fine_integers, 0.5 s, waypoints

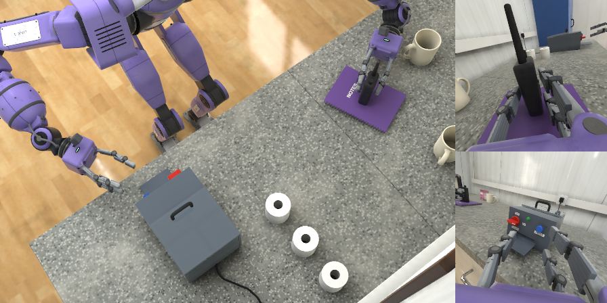R 405 -372 915, 88 47 -10, 48 -88 0, 64. L 599 384 889, 50 -85 -17, -86 -51 0, 44. Camera 1072 -406 2370, -34 20 -92, 59 81 -5
40464,-37177,91489,-20481,-5170,-18535,6426,59932,38430,88892,17435,-10002,14713,4394

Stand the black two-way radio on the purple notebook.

40451,-37110,91575,-20559,-5074,-18592,6424,59300,39645,88892,17465,-10001,14689,6946
